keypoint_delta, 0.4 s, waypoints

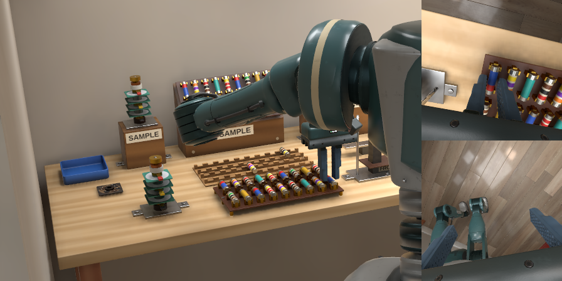R 755 359 1093, 0 100 0, 87 0 -49, 110. L 221 607 1429, 0 100 0, -97 0 -26, 17. Base. Camera 648, -2 34 94, 100 7 0

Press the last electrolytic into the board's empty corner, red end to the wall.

R500500500 L498441494
